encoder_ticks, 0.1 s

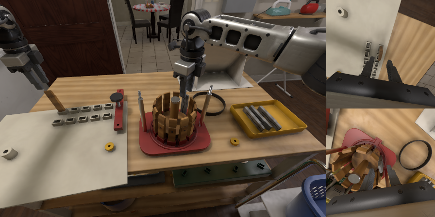R joints 94 11 -90 66 -87 93 -2, 524 -37 166, -1 0 -100, 84 -54 0, 36. L joints 102 56 -103 53 -83 92 -78, 512 503 174, -1 1 -100, 96 29 0, 36. Torso joints 476. Base. Head 5 44. Camera 122 8 463, 71 7 -70, 10 -100 0
3118,2177,1027,2805,1062,3105,2024,36,3206,2691,877,2648,1099,3093,1163,36,476,0,0,2048,2110,2550

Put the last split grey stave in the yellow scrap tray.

3098,2187,1020,2824,1048,3078,2032,36,3206,2691,877,2648,1099,3093,1163,36,476,0,0,2048,2112,2550
